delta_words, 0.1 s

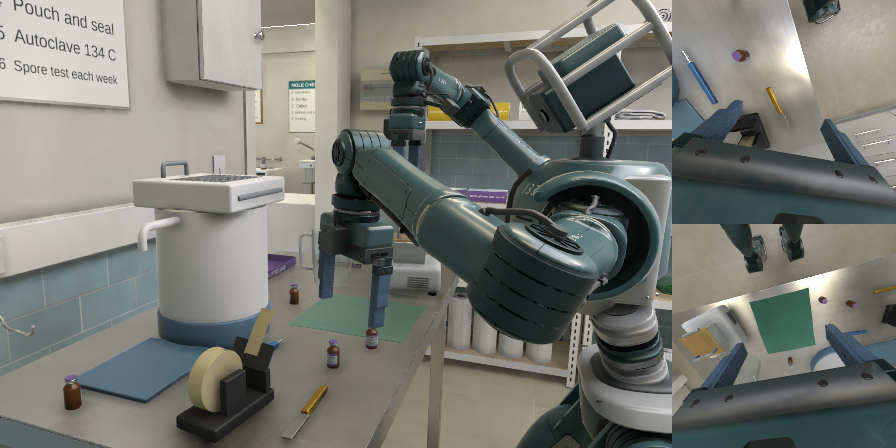R 138 77 974, 0 100 0, -36 0 -93, 110. L 21 228 664, -6 100 2, 56 5 -83, 110. Base. Camera 379, 0 17 99, 100 -1 0

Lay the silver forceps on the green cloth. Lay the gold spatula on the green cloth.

R right 0 L left 7 away 6 tipnear 3 ccw 3 tipleft 2 B500500500
